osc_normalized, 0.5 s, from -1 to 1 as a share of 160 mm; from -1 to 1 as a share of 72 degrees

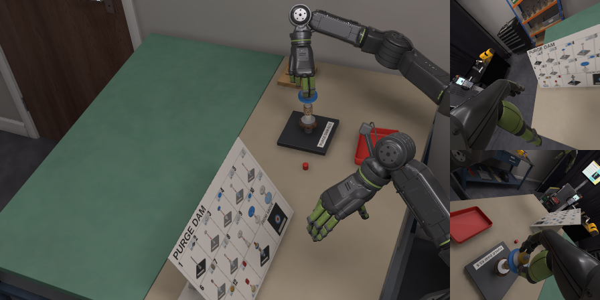R 394 -562 193, 0 1 -100, 25 97 1, 25, tips 14 27 124, 25 66 125, 6 67 125, -10 43 56, -22 42 51. L 526 74 364, 0 0 -100, -100 0 0, 96, tips 15 12 123, 21 -106 124, 4 -106 125, -13 -107 122, -28 -104 102. Base. Camera 838 887 1459, -8 -71 -70, -97 21 -10

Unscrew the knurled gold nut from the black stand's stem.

[-0.009, -0.006, 0.007, -0.005, 0.006, -0.729, 0.37, 0.000, 0.000, 0.000, 0.000, 0.007, 0.000, 0.000, 0.000, 0.000, 0.000, 0.000, 0.000, 0.000, 0.000, 0.000, -0.006, 0.002, 0.002, 0.000, 0.000, 0.000, -1.00, 0.000, 0.000, 0.000, 0.000, 0.000, 0.000, 0.000, 0.000, 0.000, 0.000, 0.000, 0.000, 0.000, 0.000, 0.000, 0.000, 0.000, 0.000]
